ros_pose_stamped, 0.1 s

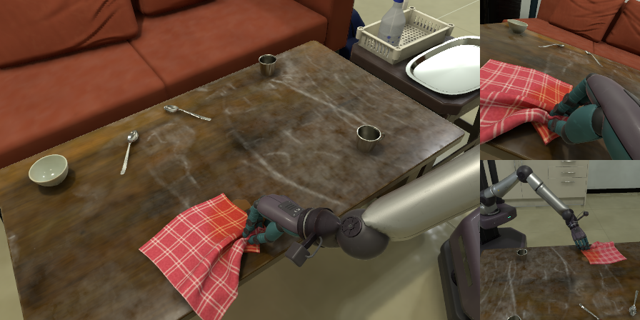R 778 171 20, 49 8 -87, 67 -67 32, 0, tips 17 36 125, 21 51 126, 5 50 126, -12 49 119, -27 49 109. Camera 691 524 639, 18 -65 -74, -98 -21 -5
pose: {position: {x: 0.7784, y: 0.1711, z: 0.0196}, orientation: {x: 0.879, y: 0.403, z: 0.247, w: 0.069}}
gripper: {position: 0.0000}
thumb: {thumb_x: 0.0170, thumb_y: 0.0362, thumb_z: 0.1250}
index: {index_x: 0.0211, index_y: 0.0514, index_z: 0.1259}
middle: {middle_x: 0.0050, middle_y: 0.0495, middle_z: 0.1259}
ring: {ring_x: -0.0120, ring_y: 0.0487, ring_z: 0.1194}
little: {little_x: -0.0272, little_y: 0.0487, little_z: 0.1093}

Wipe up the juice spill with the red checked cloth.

pose: {position: {x: 0.7948, y: 0.1167, z: 0.0137}, orientation: {x: 0.893, y: 0.372, z: 0.241, w: 0.075}}
thumb: {thumb_x: 0.0185, thumb_y: 0.0684, thumb_z: 0.1102}
index: {index_x: 0.0190, index_y: 0.0311, index_z: 0.1171}
middle: {middle_x: 0.0050, middle_y: 0.0408, middle_z: 0.1211}
ring: {ring_x: -0.0123, ring_y: 0.0494, ring_z: 0.1199}
